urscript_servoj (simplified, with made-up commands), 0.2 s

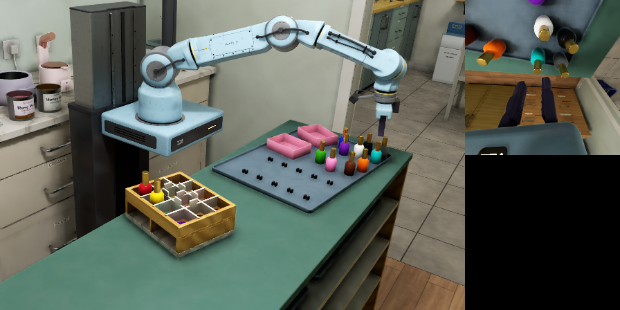R joints -26 64 -23 44 -3 84 -32, 736 231 995, 7 2 -100, -31 95 0, 26. Torso joints 581. Base. Camera 1105 -1252 1524, -47 78 -41, 84 54 7
servoj([-0.4585, 1.1219, -0.3951, 0.7624, -0.0455, 1.4632, -0.5606])
rq_move(163)
set_torso([0.581])
set_base([0.000, 0.000, 0.0000])

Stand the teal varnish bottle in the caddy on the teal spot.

servoj([-0.4602, 1.1312, -0.3908, 0.7731, -0.0363, 1.4377, -0.5515])
